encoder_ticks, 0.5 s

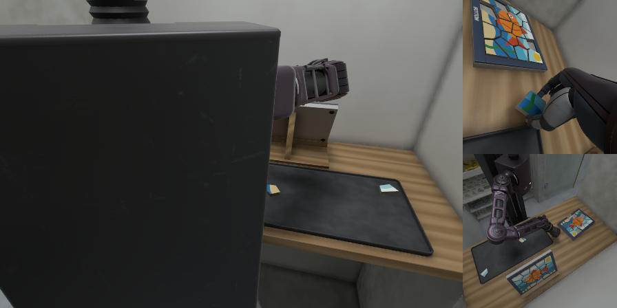R joints 81 64 -104 125 40 -49 58, 449 -169 886, 1 0 -100, 92 38 1, 21, tips 13 16 104, 13 62 105, 6 38 53, -9 35 47, -18 35 43. Torso joints 666. Base. Camera -325 -34 1307, 83 -23 -50, -27 -96 0
2964,2776,861,3468,2505,1492,2707,21,13,16,104,13,62,105,6,38,53,-9,35,47,-18,35,43,666,0,0,2048

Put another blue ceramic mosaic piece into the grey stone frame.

2940,2414,926,3288,2474,1253,2973,6,13,26,103,14,51,103,6,38,53,-9,35,47,-18,35,43,666,0,0,2048
